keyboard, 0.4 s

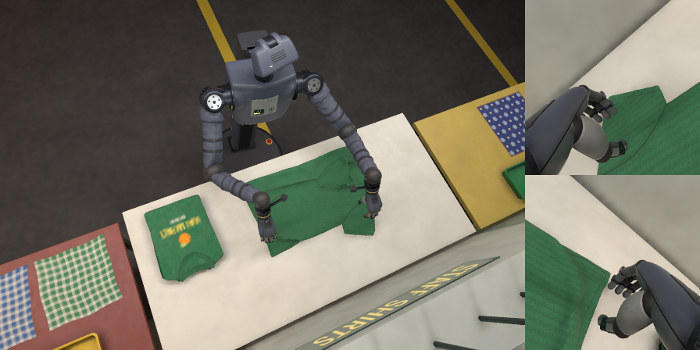R 188 1491 292, -1 100 3, 38 3 -93, 44, tips 15 17 124, 21 76 125, 4 76 125, -12 76 122, -27 79 109. L 655 1490 405, -1 100 2, -38 -2 93, 44, tips 15 -17 124, 21 -76 125, 4 -76 126, -12 -77 121, -28 -79 109. Base. Camera 1584, 10 93 35, 99 -11 0

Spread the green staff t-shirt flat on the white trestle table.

R> d18 f6 s40 q1 L> d17 f7 s45
